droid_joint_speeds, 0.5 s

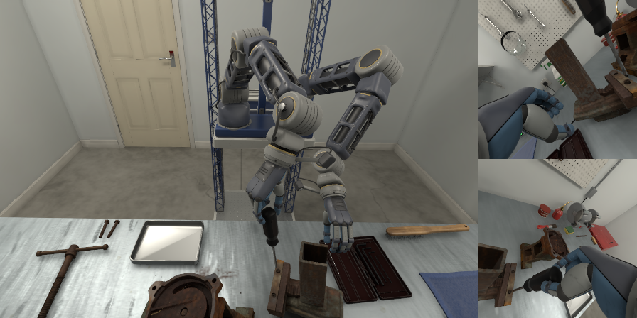R joints -11 47 6 61 -37 59 89, 872 -37 271, 6 17 -98, 56 -82 -11, 14, tips 13 21 104, 13 58 105, 5 38 53, -9 36 47. L joints 36 60 47 107 18 -42 -45, 838 133 132, 42 -7 -90, -90 -9 -42, 30, tips 13 -18 105, 18 -61 105, 3 -60 105, -10 -61 102. Torso joints 673. Camera 1237 -97 667, -82 -1 -57, -2 100 0

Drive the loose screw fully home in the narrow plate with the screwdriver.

[0.88, -0.08, 0.95, 0.54, 0.03, -1.07, -1.90, 1.00, 0.000, 0.000, 0.000, 0.000, 0.000, 0.000, 0.000, 0.000, 0.000, 0.000, 0.000, 0.000, 0.00, 0.00, 0.00, 0.00, 0.00, 0.00, 0.00, 0.62, 0.000, 0.000, 0.000, 0.000, 0.000, 0.000, 0.000, 0.000, 0.000, 0.000, 0.000, 0.000, 0.000]
